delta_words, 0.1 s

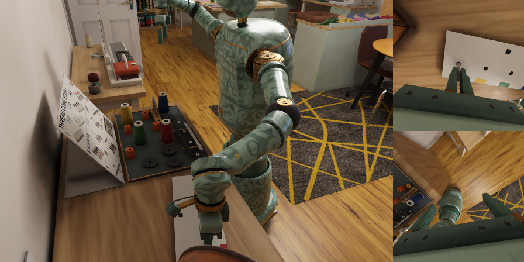R -175 371 1473, 0 100 0, 8 0 100, 110. L 32 590 423, 0 100 0, -7 0 100, 7. Base. Camera 666, 0 54 84, 100 -1 0

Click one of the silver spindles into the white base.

R right 0 L down 5 tipaway 0 close 7 B500500500
